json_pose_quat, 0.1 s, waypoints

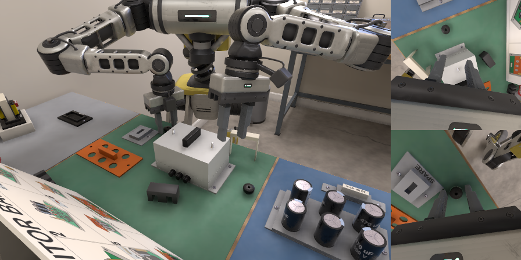R 274 -66 18, 0 0 -100, -71 70 0, 38. L 448 149 135, 20 -6 -98, 61 -77 18, 40. Base. Camera 863 171 408, -82 -20 -54, -23 97 -2
{"right": {"position": [0.274, -0.066, 0.018], "rotation": [0.001, -0.385, 0.923, 0.000], "gripper": 0.038}, "left": {"position": [0.448, 0.149, 0.135], "rotation": [0.064, 0.936, 0.334, 0.086], "gripper": 0.040}, "base": [0.000, 0.000, 0.000]}

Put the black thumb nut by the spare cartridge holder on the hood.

{"right": {"position": [0.274, -0.066, 0.016], "rotation": [0.002, -0.381, 0.925, -0.001], "gripper": 0.000}, "left": {"position": [0.468, 0.181, 0.125], "rotation": [0.049, 0.866, 0.496, 0.047]}}
